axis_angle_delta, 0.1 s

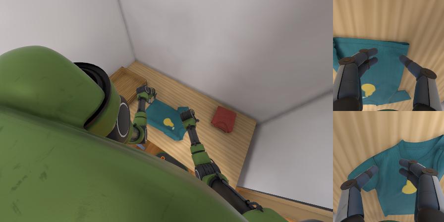R 483 89 67, 0 1 -100, -100 1 0, 46, tips 0 -32 145, 12 31 146, -12 31 146. L 486 455 68, 0 0 -100, 100 -1 0, 46, tips 0 32 145, 12 -31 146, -12 -31 146. Base. Camera 86 37 960, 38 25 -89, 55 -84 0

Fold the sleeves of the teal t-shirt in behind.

right position: -0.2 -0.1 -1.5; gripper: 4.6; thumb: 0.0 0.0 0.0; index: 0.0 0.0 0.0; middle: 0.0 0.0 0.0
left position: -0.2 -0.1 -1.4; rotation: 0.23 -0.80 0.55 0.1; gripper: 4.7; thumb: 0.0 0.0 0.0; index: 0.0 -0.1 0.0; middle: 0.0 0.0 0.0
base: 0.0 0.0 0.0
